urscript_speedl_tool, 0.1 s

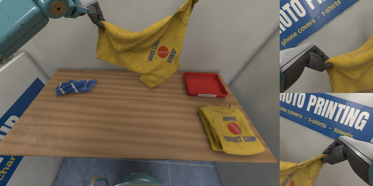R 201 75 521, -42 80 42, 0 -46 89, 0, tips 15 38 125, 22 49 125, 4 46 125. L -158 176 521, 20 87 44, -5 46 -89, 0, tips 16 -38 125, 22 -51 126, 5 -46 124. Base. Head 0 50. Camera 579, 0 77 64, 100 0 0

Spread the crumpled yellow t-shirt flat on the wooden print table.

speedl(in_tool([-0.026, -0.091, 0.057, 0.14, 0.00, 0.07]), a=5) # right
rq_move(255) # right
set_thumb([0.000, 0.000, 0.000]) # right
set_index([0.000, 0.000, 0.000]) # right
set_middle([0.000, 0.000, 0.000]) # right
speedl(in_tool([-0.006, 0.094, 0.069, -0.15, -0.05, -0.05]), a=5) # left
rq_move(255) # left
set_thumb([0.000, 0.000, 0.000]) # left
set_index([0.000, 0.000, 0.000]) # left
set_middle([0.000, 0.000, 0.000]) # left
set_base([0.000, 0.000, 0.00])
set_head([0.00, 0.00])
